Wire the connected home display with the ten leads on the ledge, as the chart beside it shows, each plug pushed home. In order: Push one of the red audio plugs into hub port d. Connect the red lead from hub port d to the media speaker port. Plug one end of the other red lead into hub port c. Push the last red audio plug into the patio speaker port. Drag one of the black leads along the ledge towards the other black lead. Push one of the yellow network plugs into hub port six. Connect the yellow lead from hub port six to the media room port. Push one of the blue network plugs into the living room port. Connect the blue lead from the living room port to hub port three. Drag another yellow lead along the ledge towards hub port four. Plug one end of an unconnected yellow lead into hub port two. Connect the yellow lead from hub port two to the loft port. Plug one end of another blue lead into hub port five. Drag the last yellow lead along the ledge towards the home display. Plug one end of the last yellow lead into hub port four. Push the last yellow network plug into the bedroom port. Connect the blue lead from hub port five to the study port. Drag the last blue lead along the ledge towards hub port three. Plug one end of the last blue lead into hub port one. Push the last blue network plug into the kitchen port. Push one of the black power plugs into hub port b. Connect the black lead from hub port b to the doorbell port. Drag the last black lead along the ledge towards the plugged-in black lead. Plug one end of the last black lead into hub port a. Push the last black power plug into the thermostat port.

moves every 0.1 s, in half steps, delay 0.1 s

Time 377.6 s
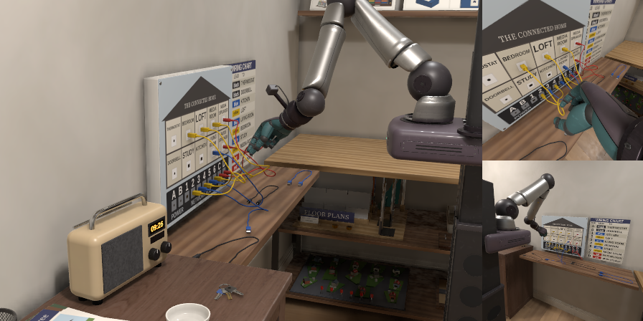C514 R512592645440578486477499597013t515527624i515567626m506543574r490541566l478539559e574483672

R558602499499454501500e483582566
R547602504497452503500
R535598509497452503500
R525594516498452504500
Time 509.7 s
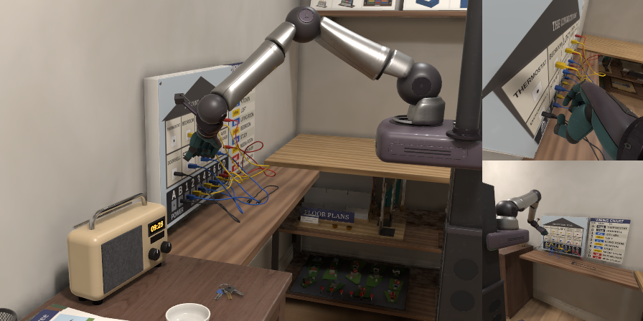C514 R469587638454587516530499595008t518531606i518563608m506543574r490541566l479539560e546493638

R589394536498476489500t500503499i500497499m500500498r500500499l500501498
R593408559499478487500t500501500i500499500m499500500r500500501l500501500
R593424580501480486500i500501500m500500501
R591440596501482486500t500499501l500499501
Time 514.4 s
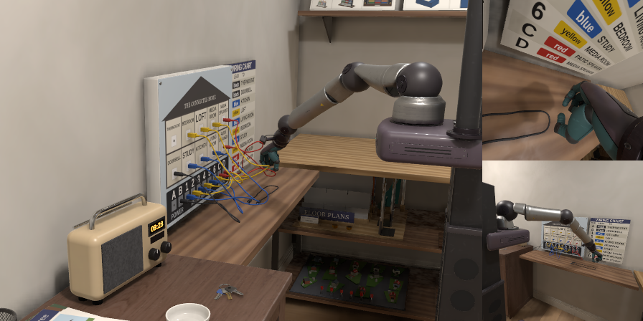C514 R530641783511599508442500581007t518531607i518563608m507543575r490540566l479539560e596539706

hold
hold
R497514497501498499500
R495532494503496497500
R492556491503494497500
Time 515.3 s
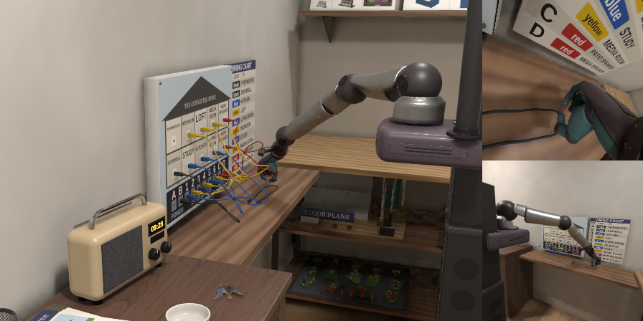C514 R529653782513599509439500579007t518531607i518563608m507543575r490540566l479539560e592551704

R500524497
R501514499
R501510499
hold
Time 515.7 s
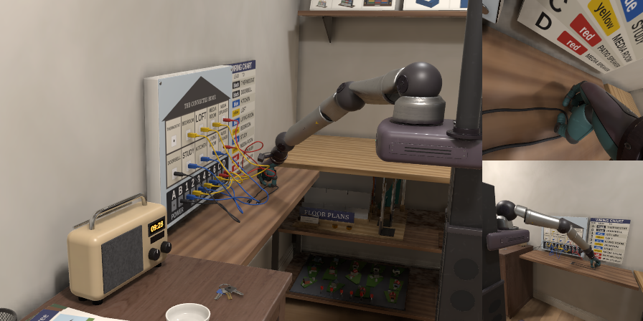C514 R529657782513599510439500579007t518531607i518563607m507543575r490540566l479539560e591555703

hold
R500500497500498500500
Ri500500501
hold
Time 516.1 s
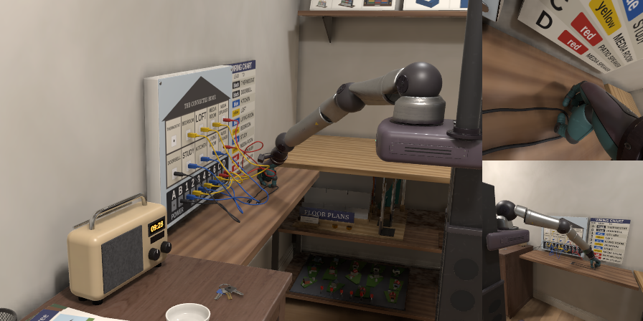C514 R529657782512599510438500579007t517531606i518562607m507543575r490540566l479539560e591556703

hold
R502500496
Rt500505500i500496501
hold
R502502496i500495500
Rt500502500i501495500
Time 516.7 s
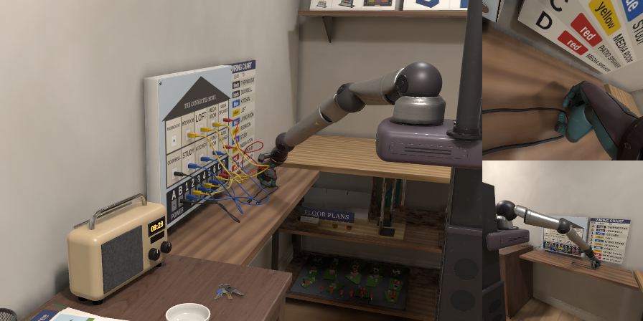C514 R528657782512599510438500579001t518535607i518559608m507543575r490540566l479539560e591556703

Ri501495500
Rt500496500i501496501
Ri500496501
Rt500500499i500499500
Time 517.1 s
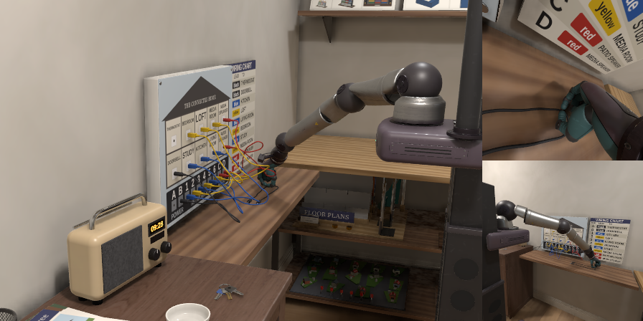C514 R528657782512599510438500579000t518535607i519554608m507543575r490540566l479539560e591556703

R503504495t500506498i500498498m500500498r500500498l500501498
Rt501509497i501496497m500500497r500500497l501500497
Rt501507497i501495497m500500497l501501497
Rm500500497r500500497l501501497
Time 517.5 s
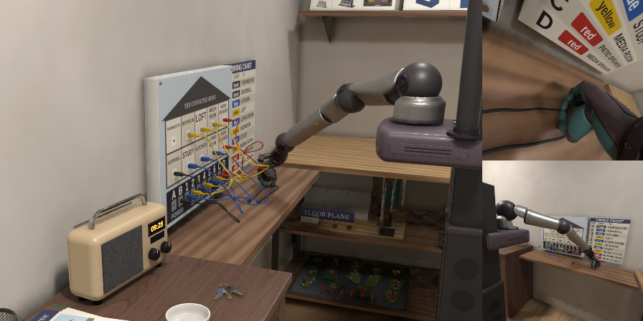C514 R528657782512599510438500579000t518538605i519552606m507543572r490540564l479539557e591556703

Rt501505497m500500497r500500497
R502502496i501495498m500500497l500500498
Rm500500497r500500497l500500498
R502504496m500500497l500500498
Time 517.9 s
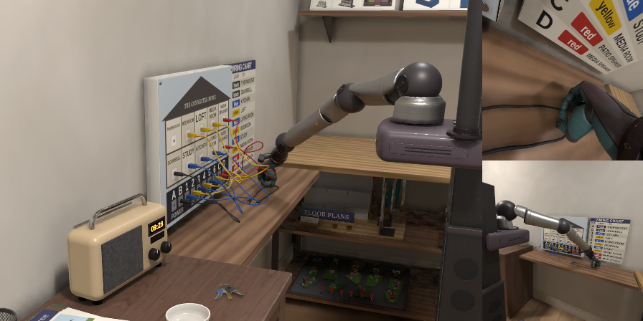C514 R529657782512599510438500579000t518538605i520552606m507544569r490540561l479540555e591556702

Rt500506497m500500497r500500497l500501498
Ri500495498m500500497l500501498
Rm500500497r499501498
Rm500501498l500501499
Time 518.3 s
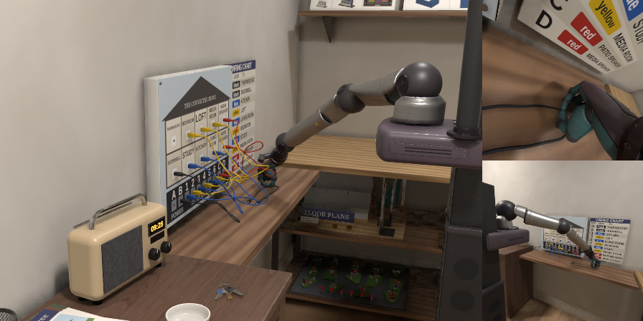C514 R528657782512599510438500579000t518538605i519552606m507544564r490541558l479541552e591557702

Rl500501499
Rm500501499r500501499
hold
Rr500501499
R501498499500500500500r500501499
R503494495
R505488493500502500500
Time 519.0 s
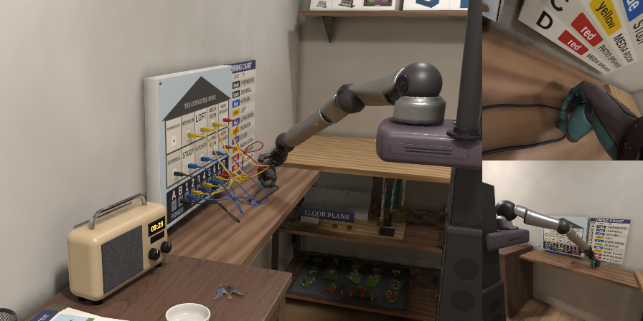C514 R528657782512599510438500579000t518538606i519552606m507545563r490542556l478542551e591556703

R507474493499504501500i501494497
R507458496496504504500t501505498i501495498
R509440498494504508500t500503499i500497499
R509424498489506512500i500498499m500500501r500500501l500499501
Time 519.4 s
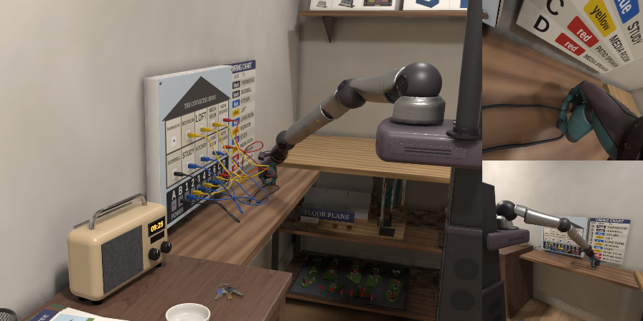C514 R529653781511599508440500580000t518538606i519551607m507545563r490543556l478542551e594550705

R511406498488510516500m500500502r500500502
R514394498485512522500m500500503l501499502
R518378500483514526500t500504498i500497499
R523368498480514529500i501496498m500500501
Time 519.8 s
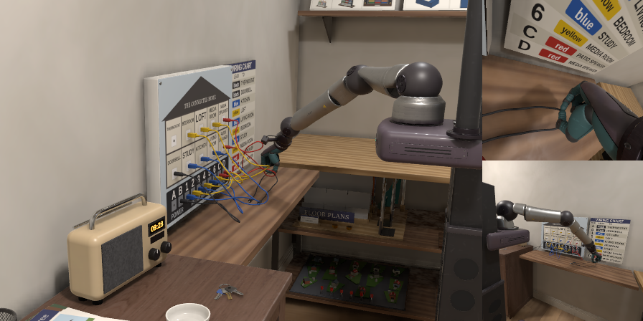C514 R530638781501600501444500583000t518538606i519551607m507545565r490542558l478541552e604537708

R526360499481516530500t501505498m500500499r500500499l500501499e586422509
R527360497481518530500t501506497i501495497m500500498
R527358497483518529500t501507496i501494497
R530360497484518527500t501508496i501494496r500501499l500500499
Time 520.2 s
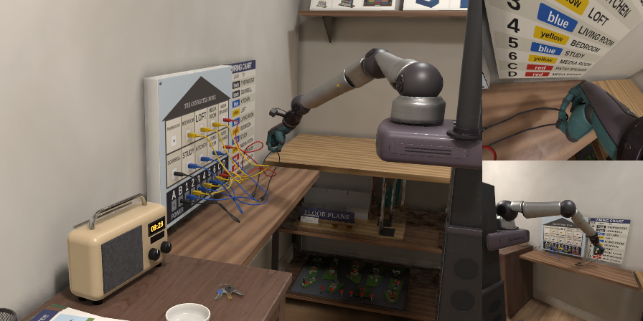C514 R534613781482598491454499589000t518538607i519551607m507545564r490542557l478542552e618524709

R530360497486518526500m500500499
R533360498489518523500e566432481
R531360496490518522500i501493496e557428476
R533360498492518521500
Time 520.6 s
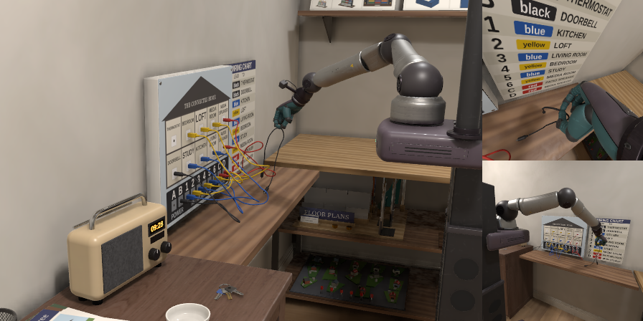C514 R538592781468594488462500593000t517539607i519551608m507545563r490543556l478542551e630512706

R534362496493518517500t501506497i501495497
R534364496494518514500t501504498i501497498
R531374496497516511500m500500502r500499501l501500501
R529386496497514508500
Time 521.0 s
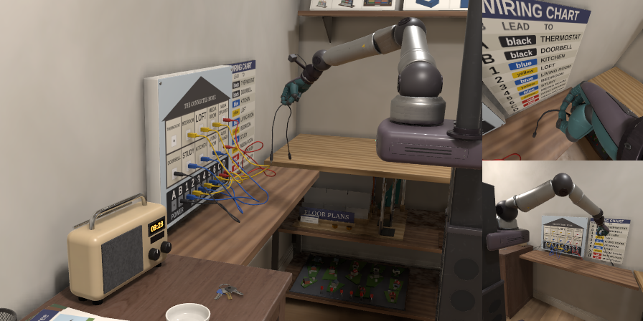C514 R544566781457590489474500597000t518538607i520551608m507545563r490543557l478542551e637500700

R524404497498512504500t500504498m500500502r500499502l501499502e516450470
R523418498498510504500e509456474
R516436497500508503500m500500501e505466479
R513452497e505476485
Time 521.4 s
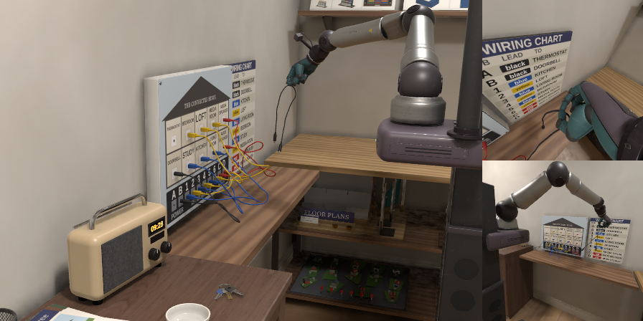C514 R547552781454588491480500598000t518538607i520551608m507545565r490542559l479541553e639492695

R509472498e503488492
R506486498e502494496
hold
hold
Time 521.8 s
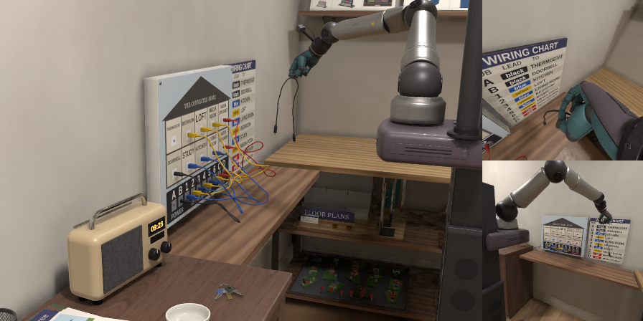C514 R548549781454588491481500598000t518538607i520551608m507545566r490542559l479541553e640490694

hold
hold
hold
hold
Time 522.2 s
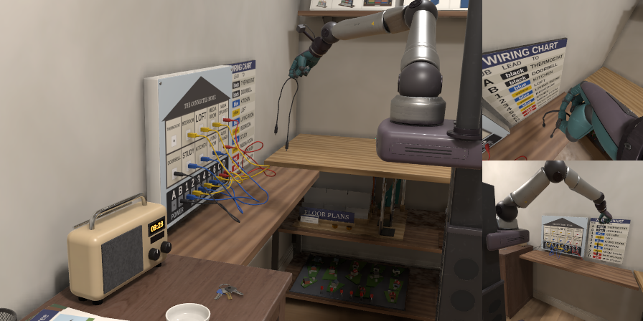C514 R548549781454588491481500598000t518538607i520551608m507545566r490542559l479541553e640490694

R503498497
hold
hold
hold
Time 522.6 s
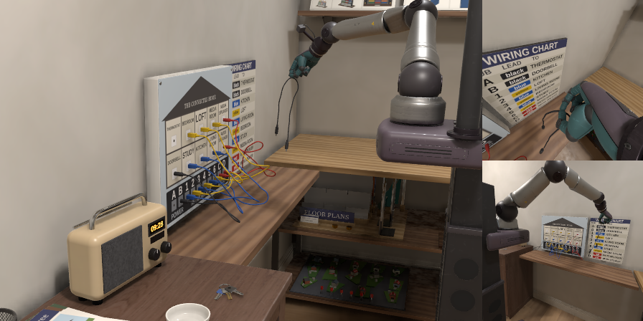C514 R548549781454588491481500598000t518538607i520551608m507545566r490542559l479541553e640490694

hold
hold
hold
hold
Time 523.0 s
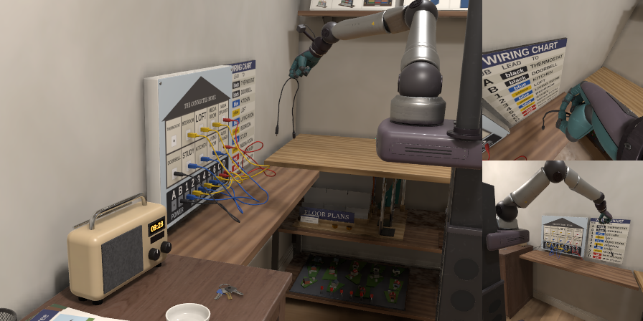C514 R549549781454588491481500598000t518538607i520551608m507545566r490542559l479541553e640491694

hold
hold
hold
hold
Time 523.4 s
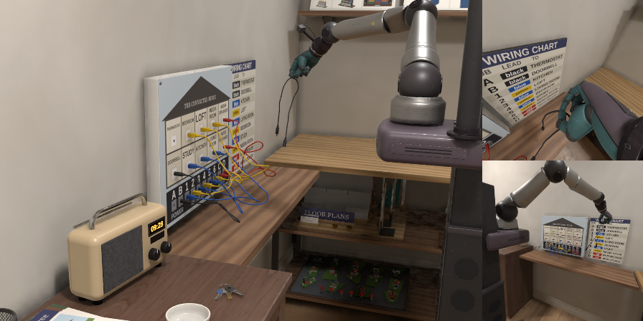C514 R548549781454588491481500598000t518538607i520551608m507545566r490542559l479541553e640491694

hold
hold
hold
hold
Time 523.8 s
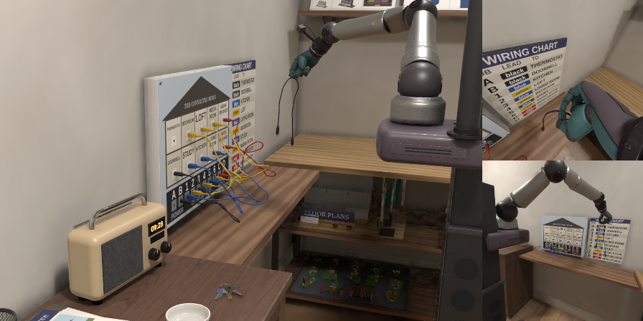C514 R549549781454588491481500598000t518538607i520551608m507545566r490542559l479541553e640490694

hold
hold
hold
hold
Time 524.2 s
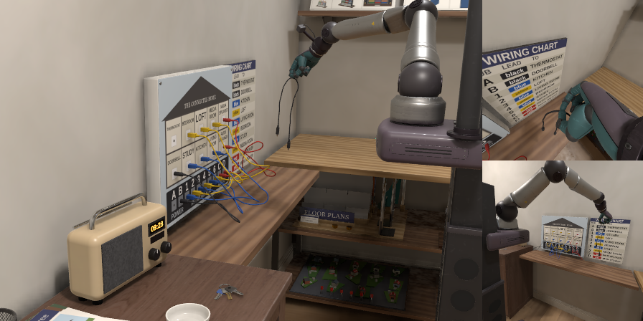C514 R548549781454588491481500598000t518538607i520551608m507545566r490542559l479541553e640490694

hold
hold
hold
hold
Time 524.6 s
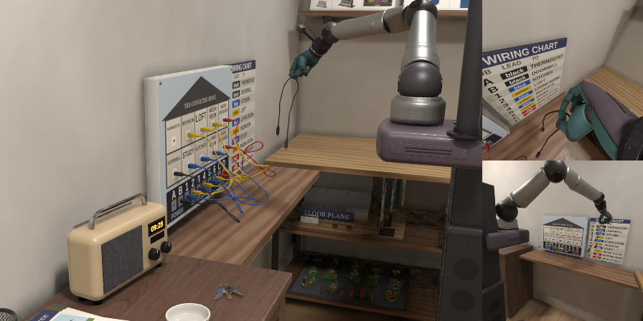C514 R548549781454588491481500598000t518538607i520551608m507545566r490542559l479541553e640490694

hold
hold
hold
hold
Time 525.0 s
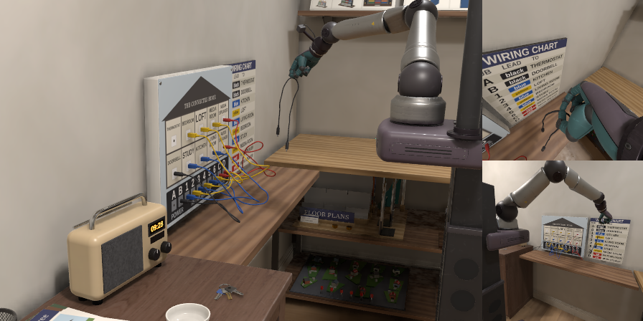C514 R548549781454588491481500598000t518538607i520551608m507545566r490542559l479541553e640490694

hold
hold
hold
hold
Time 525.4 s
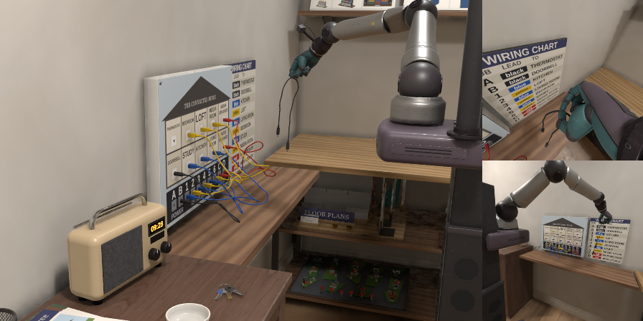C514 R548549781454588491481500598000t518538607i520551608m507545566r490542559l479541553e640490694

hold
hold
hold
hold
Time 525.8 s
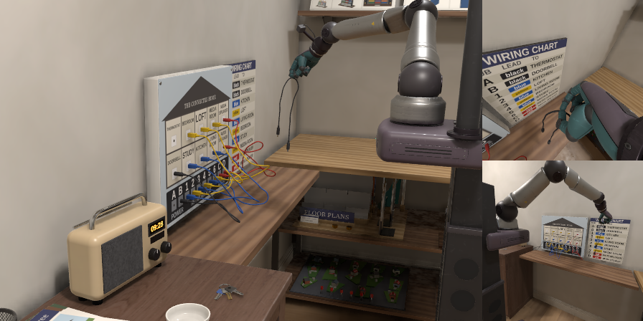C514 R548549781454588491481500598000t518538607i520551608m507545566r490542559l479541553e640490694

hold
hold
hold
hold
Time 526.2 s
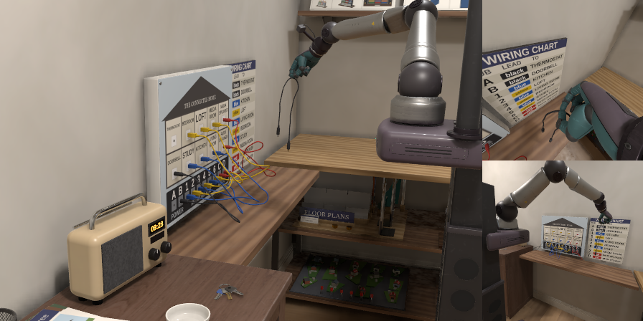C514 R548549781454588491481500598000t518538607i520551608m507545566r490542559l479541553e640490694

hold
hold
hold
hold
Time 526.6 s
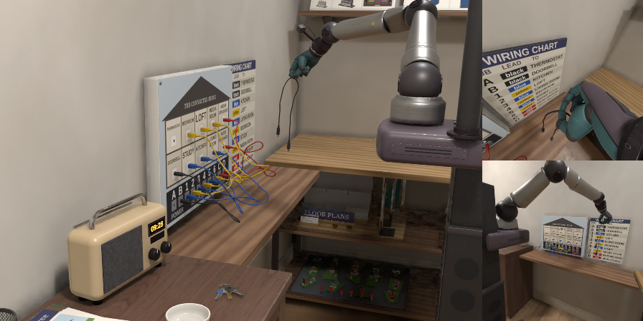C514 R548549781454588491481500598000t518538607i520551608m507545566r490542559l479541553e640490694

hold
hold
hold
hold
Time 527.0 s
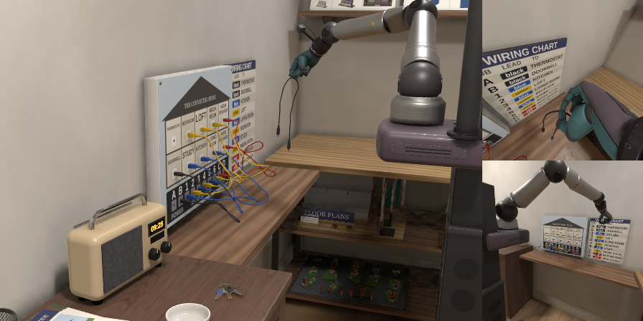C514 R548549781454588491481500598000t518538607i520551608m507545566r490542559l479541553e640490694

hold
hold
hold
hold
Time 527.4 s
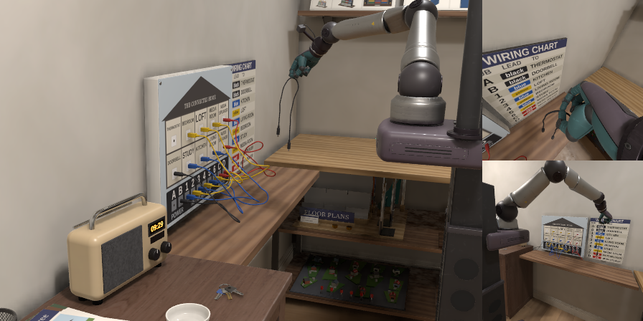C514 R548549781454588491481500598000t518538607i520551608m507545566r490542559l479541553e640490694

hold
hold
R502496490499504499500
R502496482500508497500
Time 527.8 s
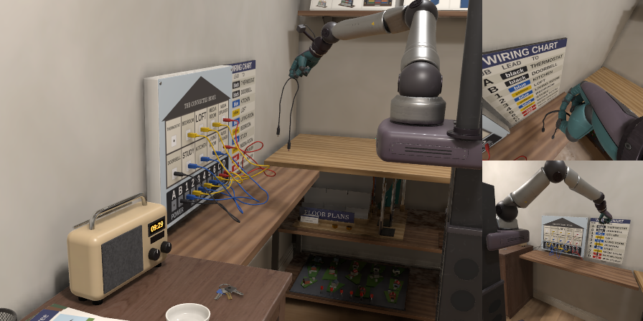C514 R549549781454588491481500598000t518538607i520551608m507545566r490542559l479541553e640490694

R505494469499512496500
R505490458500516494500
R507488445499520493500
R508488434498524491500
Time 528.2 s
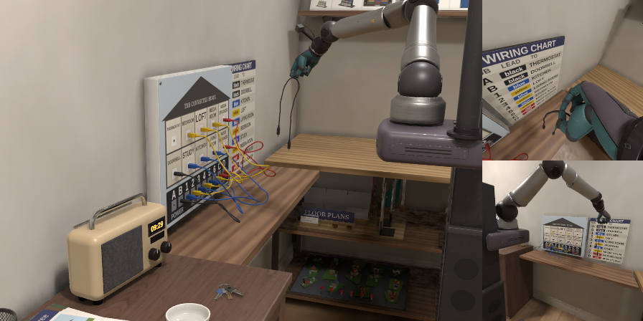C514 R549548776456589494488501599000t518538607i520551608m507545566r490542559l479541553e638482688

R510486421496530490500
R512484409495534488500i500496498
R512482393495538488500t500505497
R513482382492542488500t501506497i501495497m500500499r499500499l500501499
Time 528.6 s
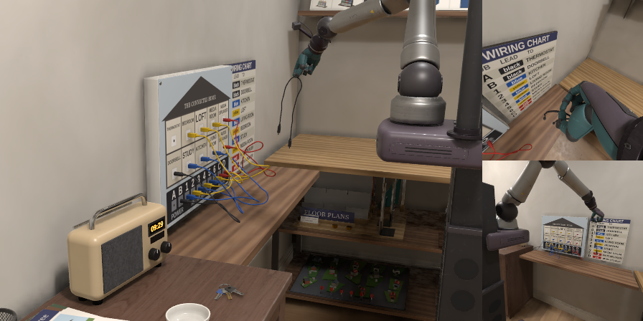C514 R550546763460592499506503600000t517538607i519551608m507545566r490542559l479541553e630467675

R512482372492544488500t501507496i501494496m500500498r499501498
R511482367489544488500
R508482364491540490500t501508496i501493496m500500498r500501498l500500499
R505484361489538491500
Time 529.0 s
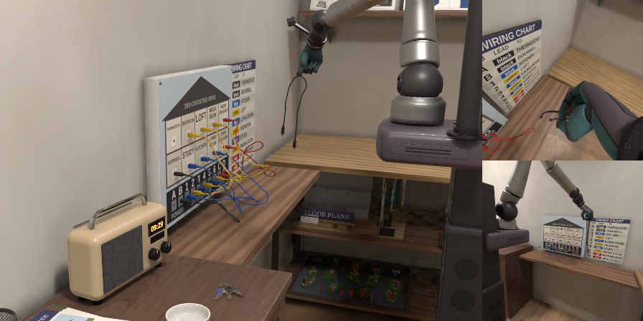C514 R552543742466594504531506595000t517539607i519551608m507545564r490543557l478541552e623456657

R501486357491534492500
R500486356489532494500
R494488355490528495500
R493490357490524495500t501509495
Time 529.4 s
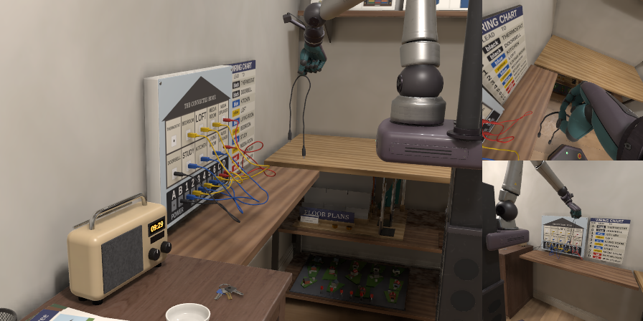C514 R552541719471595506549509586000t517539607i519551608m507545563r490543556l478541551e620451642

R489492355492520497500
R487494356493516498500
R481496356494512500500
R479496356
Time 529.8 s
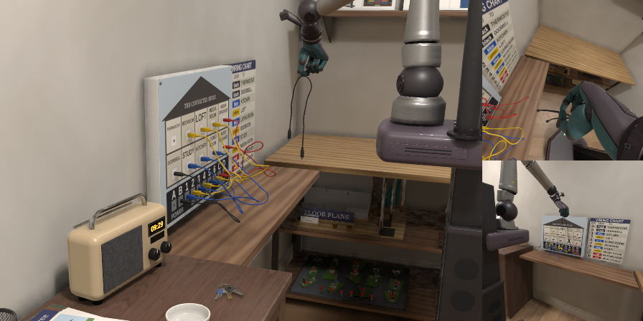C514 R550540695473596507560511579000t517539607i519551608m507545563r490543556l478541551e619449629

R474498357499502501500
R472498357500500503500
R470502358501496504500
R467502361501494504500
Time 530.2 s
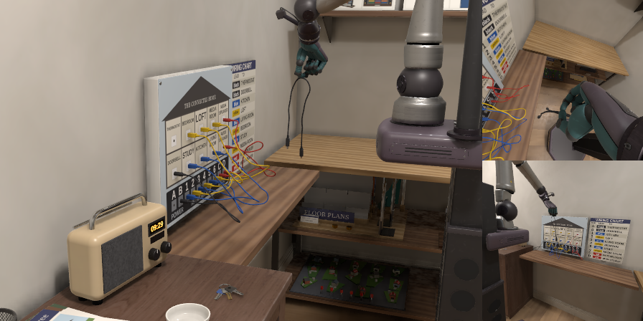C514 R545539672472596508562512578000t517539607i519551608m507545563r490543556l478541551e621449621

R463504362502490506500
R460504362504488507500
R457504364505486509500e451504584
R453506365508484509500e422512602
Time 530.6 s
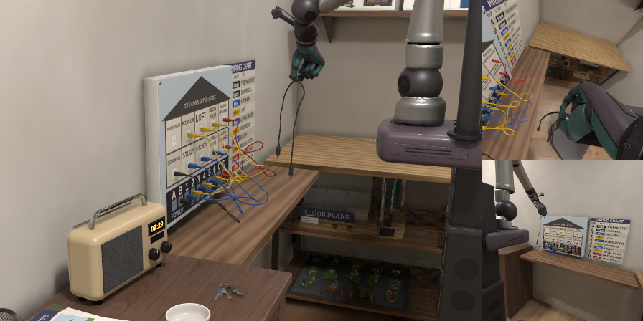C514 R538540649468594509557511581000t517539607i519551608m507545563r490543556l478541551e618449627

R448506369508482512500e394522597
R442508372509480513500e376532568
R438510373509478513500
R433512377510478515500t501506496i501494496
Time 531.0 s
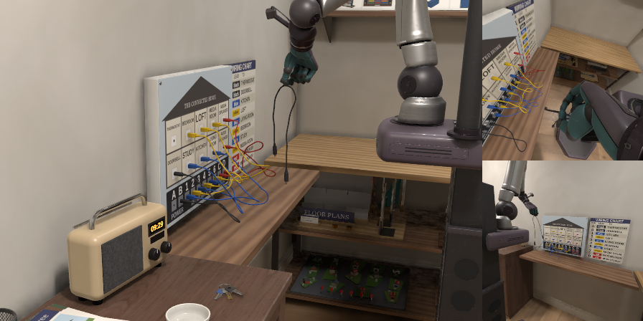C514 R528541627461592511548510587000t517539607i519551608m507545563r490543556l478541551e599453641

R427514385510478515500t501504498i501496498m500500501
R421516393510480515500r500499501l500500501
R414518403510482515500m500500502r500499502
R406520415509484516500t501505497i501495497
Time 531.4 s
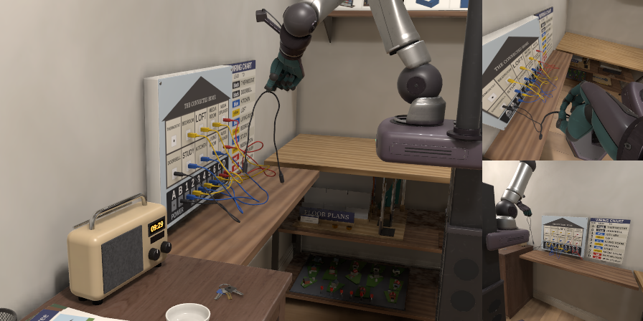C514 R515543608453588511536507593000t518538607i520551608m507545564r490543557l478541552e577462637

R398522427508486515500t501506496r500501500l501500500
R392524441506488513500t501507496i501494496m500500499
R385526458505492512500t501508496r500501498
R380528470505496509500t501509495i501493495l500500499
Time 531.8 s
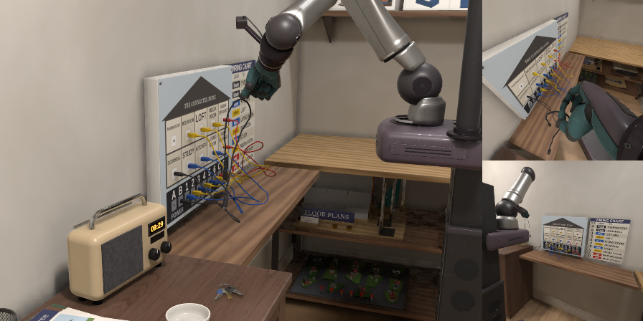C514 R496547596446583512528505596000t518539607i520551608m507545564r490543557l478541552e561472629

R376534484504502507500m500500499
R376540496503508503500
R382550506501512501500
R389558513499516499500
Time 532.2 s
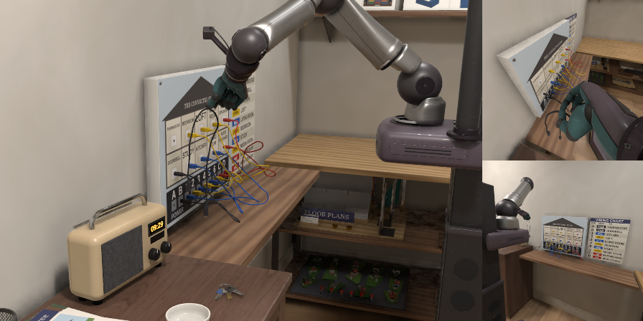C514 R475553593444582515530503595000t517539607i519551608m507545563r490543556l478541551e549485621

R404570519499518496500
R418578522496520493500
R438590523495520491500
R456596526494520490500
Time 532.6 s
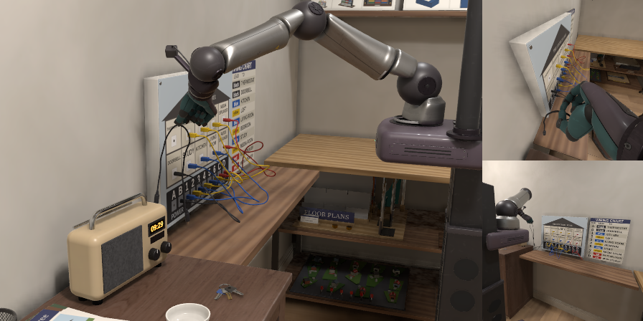C514 R459566595449584520541503591000t517539607i519551608m507545563r490543556l478541551e540503613

R477606526494516487500
R496610528492514485500
R518616527491512484500
R535618528491508484500t501508496i501493496
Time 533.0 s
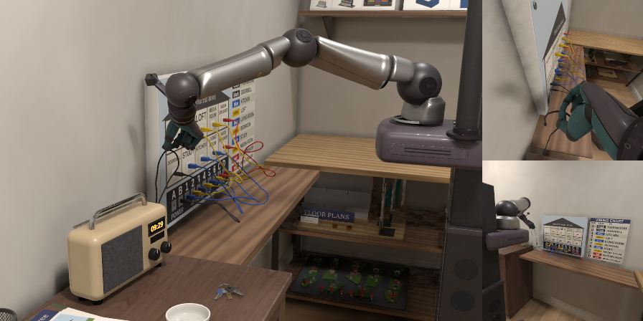C514 R455584599458588521549502587000t517539607i519551608m507545563r490543556l478541551e535517611

R554616530491504484500t501505497i501495497
R565614534491502484500i501496497m500500501r500499501l501500501
R576608537492500485500
R583606539492500485500t501506497i501495497
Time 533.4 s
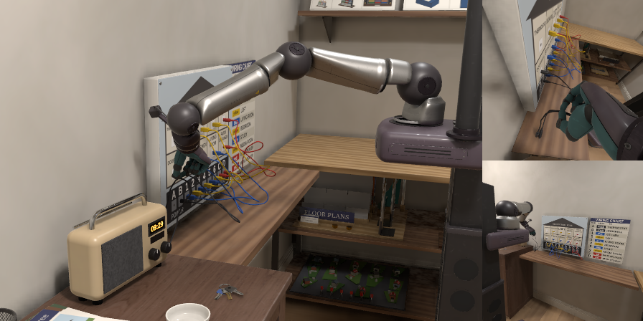C514 R464604604467593518552502585000t517539607i519551608m507545563r490543557l478541551e534523619

R588600539492498485500t501505497m500500501l500500501
R590598541492498485500t501506497
R591594542492498485500t501507496i501494496
R591590542492498485500m500500499r500501499l500500499
